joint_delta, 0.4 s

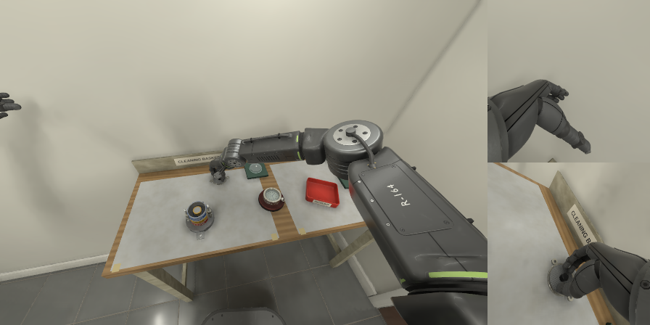R joints 94 8 -116 77 76 -33 37, 576 85 18, 0 0 -100, 71 71 0, 26, tips 12 20 105, 20 59 105, 5 58 105, -8 34 56, -18 33 50. L joints 143 105 -113 108 -103 42 -89, 500 502 366, 79 -58 -22, -58 -81 3, 81, tips 13 10 103, 18 -89 104, 3 -90 105, -11 -90 102, -24 -88 86. Torso joints 682. Base. Camera 136 0 517, 72 -3 -69, -3 -100 0

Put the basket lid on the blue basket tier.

R498500502498501498497494t500506500i500495500m500495500r500500500l501499500 B500500500
